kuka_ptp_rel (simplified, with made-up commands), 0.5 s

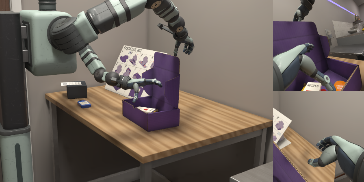R joints 121 18 47 81 16 -5 -20, 650 -20 1073, 6 42 -90, 96 21 17, 50, tips 13 8 104, 18 70 105, 4 71 105, -11 71 102. L joints 71 38 57 104 -37 13 -77, 482 -21 891, 16 -77 -62, -81 25 -52, 81, tips 13 31 89, 18 -110 89, 3 -111 91, -11 -110 88. Torso joints 758. Base. Camera -290 -1358 1307, 45 86 -25, 88 -47 1

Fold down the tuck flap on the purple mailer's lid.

R: PTP_REL {A1 -1.42, A2 0.51, A3 -0.70, A4 2.00, A5 -1.30, A6 2.76, A7 -0.41}
R: GRIP(50.2)
L: PTP_REL {A1 -10.31, A2 -4.55, A3 3.71, A4 -5.64, A5 -10.78, A6 4.43, A7 4.40}
